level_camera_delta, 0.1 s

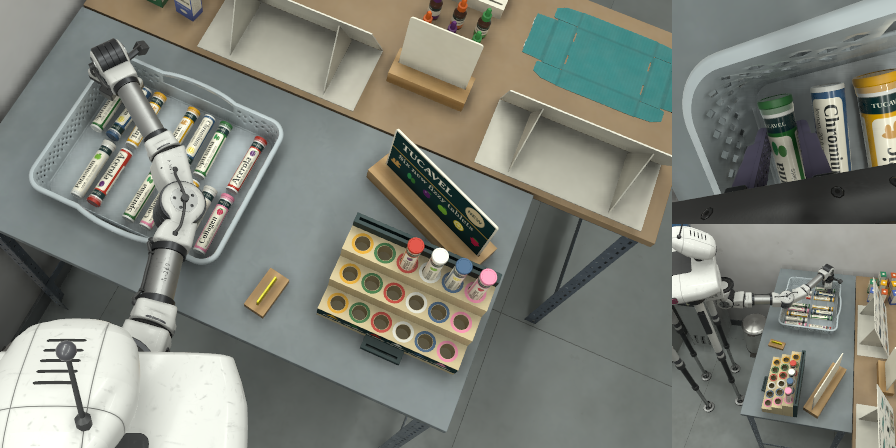R -393 1606 953, -11 97 21, 89 19 -42, 28. Base. Camera 2494, 7 93 37, 100 -7 0

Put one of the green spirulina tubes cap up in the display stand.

R503454499500499501472
